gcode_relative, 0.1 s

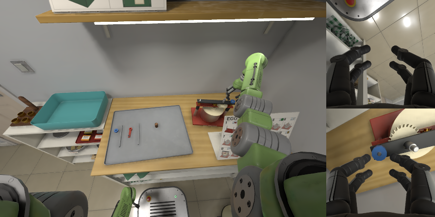R 626 -520 1070, 0 0 -100, 36 93 0, 37, tips 18 -27 146, 18 26 146, -18 26 146, -18 -26 147. L 130 255 546, -10 24 -97, -83 51 21, 40, tips 18 28 147, 18 -28 147, -18 -28 147, -18 28 147. Base. Camera 110 -7 1620, 64 -4 -77, -7 -100 0

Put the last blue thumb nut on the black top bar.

T1 G91 G1 X6.9 Y14.1 Z9.1 A-0.3 B-0.4 C0.3 S40.2
T2 G91 G1 X0.0 Y0.0 Z0.0 A0.0 B0.0 C0.0 S39.6
